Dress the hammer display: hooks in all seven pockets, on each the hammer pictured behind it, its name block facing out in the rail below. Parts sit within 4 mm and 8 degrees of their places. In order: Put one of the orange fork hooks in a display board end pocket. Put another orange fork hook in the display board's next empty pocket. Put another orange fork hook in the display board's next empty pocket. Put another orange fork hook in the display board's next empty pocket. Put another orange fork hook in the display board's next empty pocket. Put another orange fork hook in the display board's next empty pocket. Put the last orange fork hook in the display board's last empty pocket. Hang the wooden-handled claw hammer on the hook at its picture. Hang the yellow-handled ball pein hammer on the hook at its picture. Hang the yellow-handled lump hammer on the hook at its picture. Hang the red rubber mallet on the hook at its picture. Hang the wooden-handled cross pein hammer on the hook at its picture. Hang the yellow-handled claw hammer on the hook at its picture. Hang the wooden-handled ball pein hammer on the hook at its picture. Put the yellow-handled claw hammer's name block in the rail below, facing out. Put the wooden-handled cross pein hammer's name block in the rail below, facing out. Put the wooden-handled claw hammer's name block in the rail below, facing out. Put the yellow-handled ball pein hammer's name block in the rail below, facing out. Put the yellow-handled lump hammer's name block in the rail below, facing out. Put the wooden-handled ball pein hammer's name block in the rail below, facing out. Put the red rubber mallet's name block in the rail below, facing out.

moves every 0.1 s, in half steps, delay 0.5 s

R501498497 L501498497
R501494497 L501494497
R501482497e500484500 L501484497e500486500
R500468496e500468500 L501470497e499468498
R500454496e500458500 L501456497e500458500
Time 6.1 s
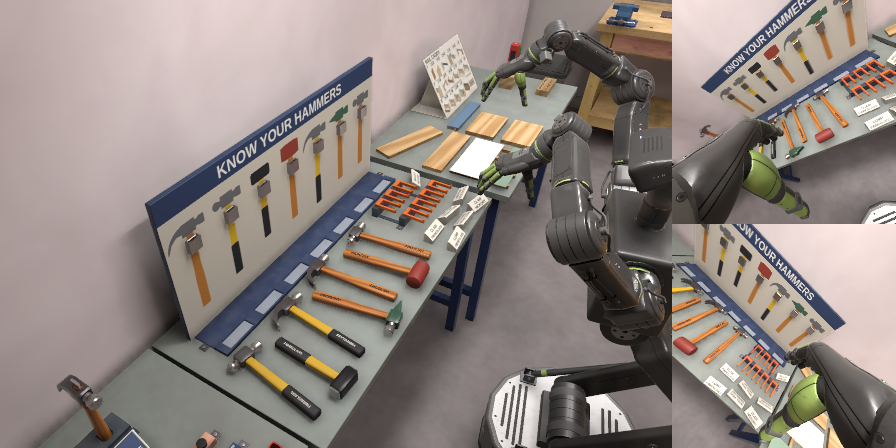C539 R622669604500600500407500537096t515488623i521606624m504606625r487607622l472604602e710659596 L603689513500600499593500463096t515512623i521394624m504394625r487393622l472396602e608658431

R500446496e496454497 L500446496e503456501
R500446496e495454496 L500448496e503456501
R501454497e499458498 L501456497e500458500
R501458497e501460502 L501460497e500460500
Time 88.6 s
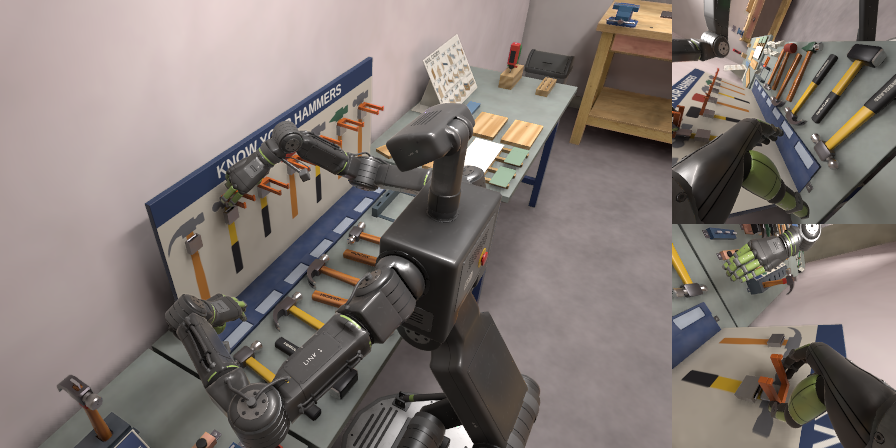C539 R428701531446577535447501415040t515519624i524574626m507574625r490543556l478542551e518706563 L427747454475594523432500427096t515512623i521394624m504394625r487393622l472396602e463699367

R503526501
R503522501
R503514501
hold
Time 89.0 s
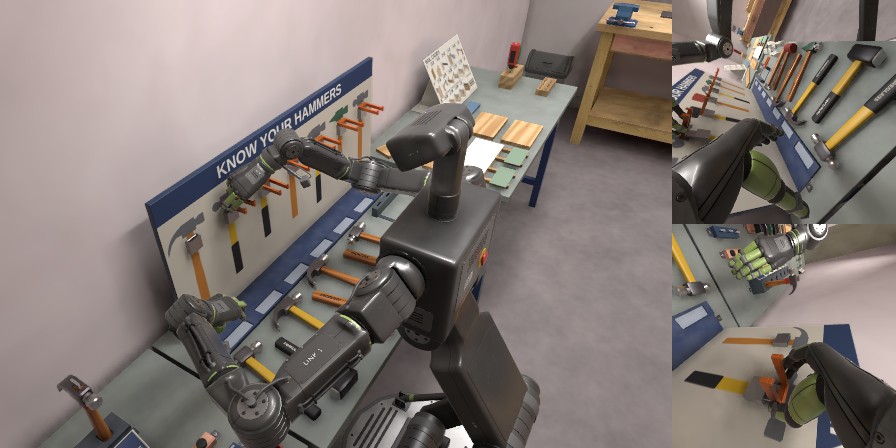C539 R428707531445576534447500415040t515519624i525574626m507574625r490543556l478542551e520711563 L427747454475594523432500427096t515512623i521394624m504394625r487393622l472396602e463699367

hold
Rt501515497i499492498m500493498
R503498501t501500500i500499500m500499500
Rt500498500i500502500m500502500
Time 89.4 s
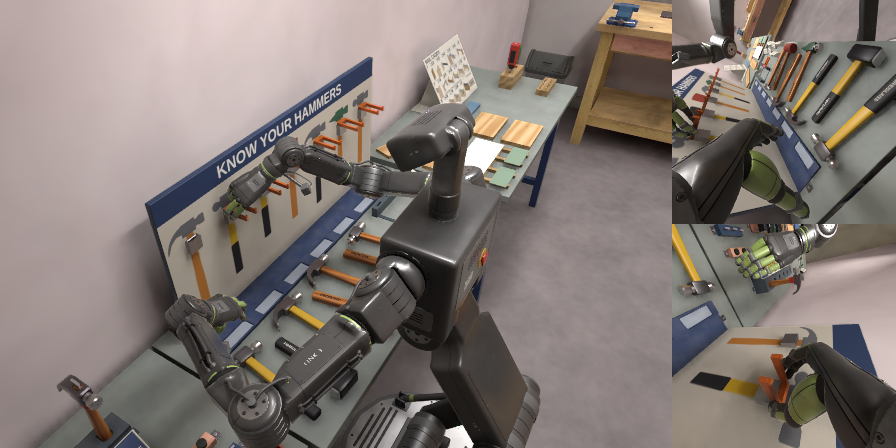C539 R428712531445576534447500415040t515519624i524574626m507574625r490543556l478542551e522714563 L427747454475594523432500427096t515512623i521394624m504394625r487393622l472396602e463699367

R504494500t500496500i500504500m500504500
R515482494t500494500i500507500m500507500r500499502l500499501
R527470486t500495500r500500504l501498505
R529464483t500498500i499503500m500503500r500499504l500499504
R526468484t500501500r500497504l501498504
R518482491r500497504l500499504
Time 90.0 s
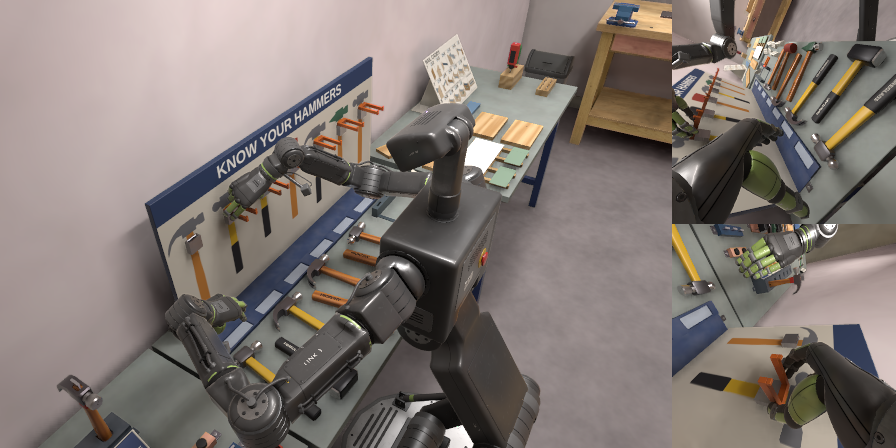C539 R428712531445576535447501415046t516515624i524576626m507576625r490543556l478542551e522714563 L427748454475594523432500427096t515512623i521394624m504394625r487393622l472396602e463699367

R508494498r500499505l500499504
hold
Rr500500502
R506498503r500500501l501500501
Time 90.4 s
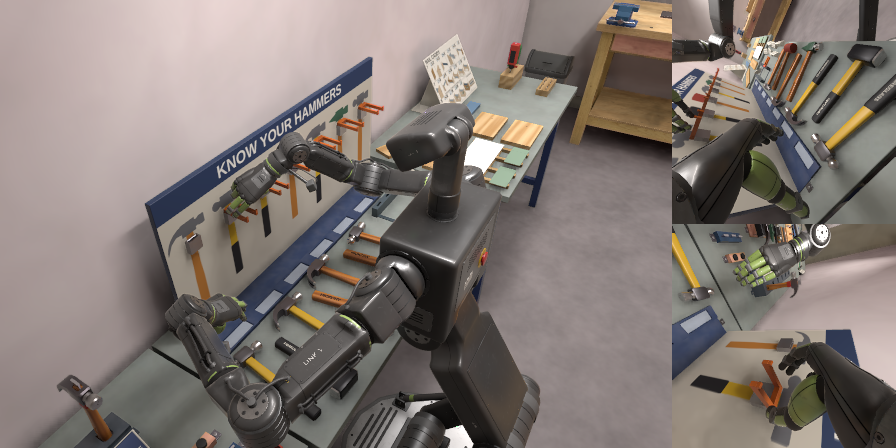C539 R433705528445576535447500415055t515512624i524581626m507581625r490541561l478540555e521711564 L427747454475594523432500427096t515512623i521394624m504394625r487393622l472396602e463699367

R523498513499500498500
R542500525
R567498542498502496500
R584494553497502495500
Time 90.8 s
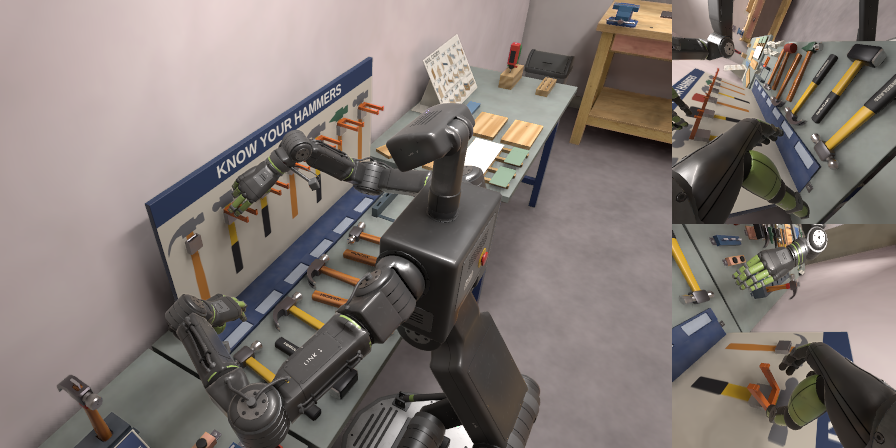C539 R433705528445576535447500415054t516512624i524581626m507581625r490540565l478539559e521711564 L427748454475594523432500427096t515512623i521394624m504394625r487393622l472396602e463699367

R593488558495500496500
R597488560495500496500
R599488561497500495500
R598490559497500495500
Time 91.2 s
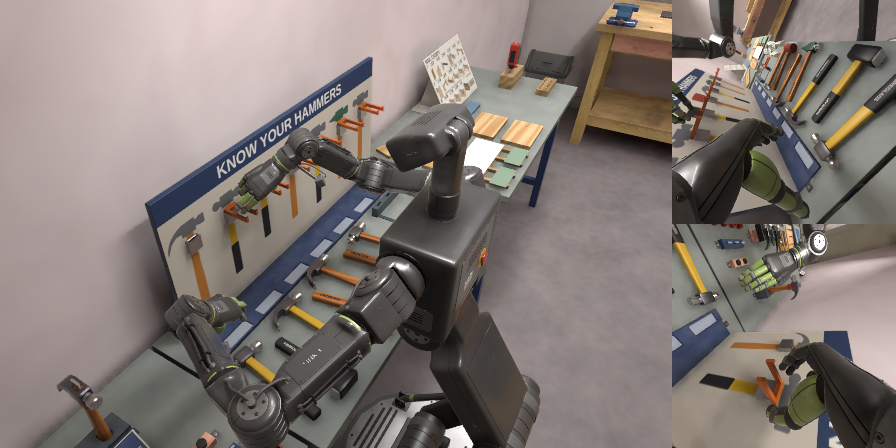C539 R441705533446577534447501415054t516512624i524581626m507581625r490540566l479539560e527713569 L427748454475594523432500427096t515512623i521394624m504394625r487393622l472396602e463699367

R598494562497500495500
R598500564
R598506562498500496500e600512523
R598512562e607512514
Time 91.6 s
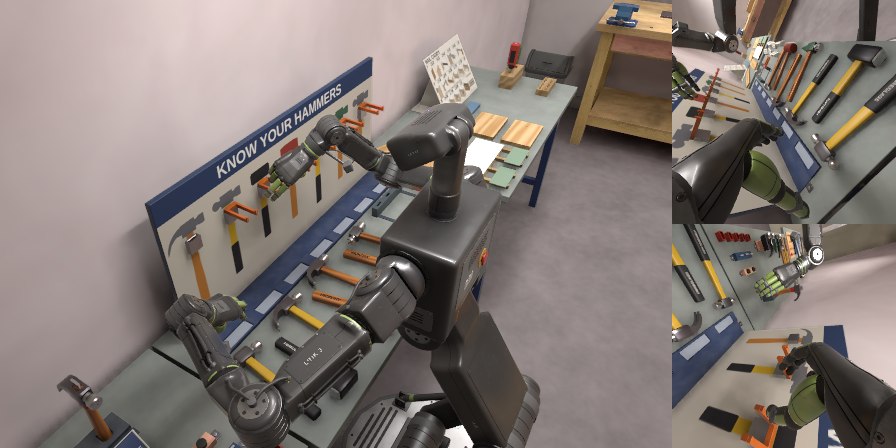C539 R462703545449580532447500415054t516512624i524581626m507581625r490540566l479539560e543715580 L427747454475594523432500427096t515512623i521394624m504394625r487393622l472396602e463699367

R596518563498500496500e615508508
R596522563e622504500
R593528562499502498500e624504487
R591532563e618508475
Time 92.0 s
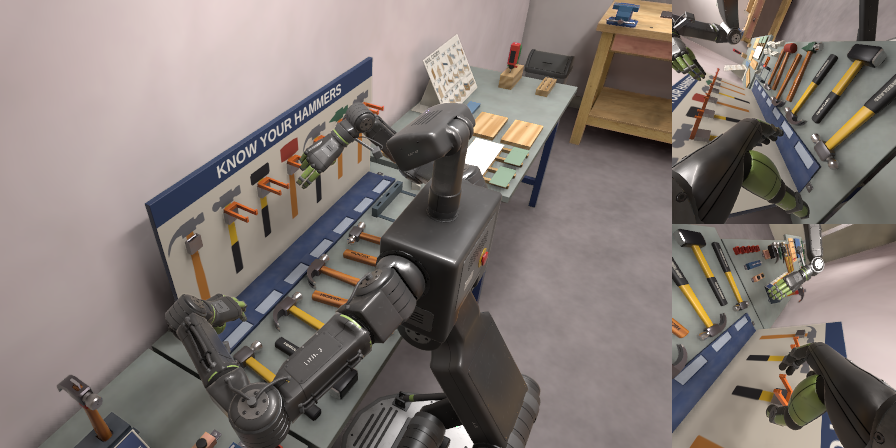C539 R482703558450581531447500415054t516512624i524581626m507581625r490540566l479539560e564716586 L427747454475594523432500427096t515512623i521394624m504394625r487393622l472396602e463699367

R588538560e596524464
R584544558e572540456
R581548557e550556449
R582552559502500499500
